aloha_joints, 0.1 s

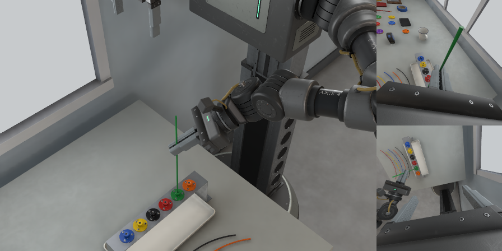R joints 138 -1 -102 84 -84 49 172, 457 -9 522, 0 0 -100, 0 -100 0, 110. L joints 101 51 -117 137 -25 -45 117, 516 168 291, 69 -44 -57, -54 -84 0, 3. Torso joints 864. Camera 960 657 1078, -48 -48 -73, -71 70 0
[1.765, 0.887, -2.038, 2.397, -0.434, -0.792, 2.042, 0.03, 2.405, -0.016, -1.782, 1.461, -1.465, 0.853, 3.001, 1.00, 0.864]

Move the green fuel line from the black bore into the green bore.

[1.575, 0.917, -1.991, 2.373, -0.264, -0.862, 1.792, 0.00, 2.405, -0.017, -1.783, 1.459, -1.465, 0.854, 3.000, 1.00, 0.864]
